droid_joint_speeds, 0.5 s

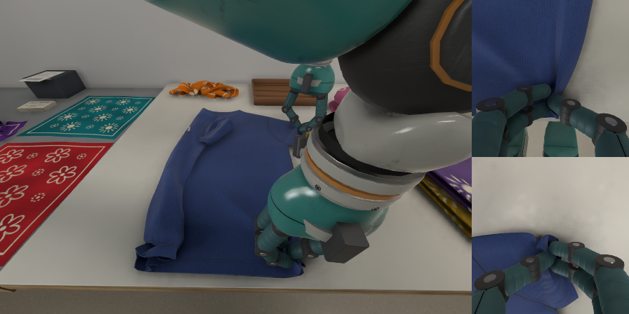R joints 84 34 -88 56 -86 73 -18, 572 -168 817, -2 -3 -100, -56 -83 3, 0, tips 0 -5 140, 12 7 143, -12 8 143. L joints 90 15 -93 105 -103 75 15, 272 -71 814, 1 3 -100, -8 -100 -3, 0, tips 0 6 140, 12 -7 143, -12 -7 143. Torso joints 486. Base. Head 0 42. Camera 191 0 1049, 74 0 -67, 0 -100 0

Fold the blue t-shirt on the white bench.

[0.00, -0.02, 0.00, -0.03, 0.00, 0.00, -0.01, 1.00, 0.000, 0.005, -0.001, 0.000, -0.006, -0.001, 0.000, -0.006, -0.001, 0.00, 0.02, 0.00, 0.02, 0.00, 0.00, 0.00, 1.00, 0.000, -0.011, -0.006, 0.000, 0.011, -0.005, 0.000, 0.011, -0.005, 0.000, 0.000, 0.000, 0.000, 0.00, 0.00]
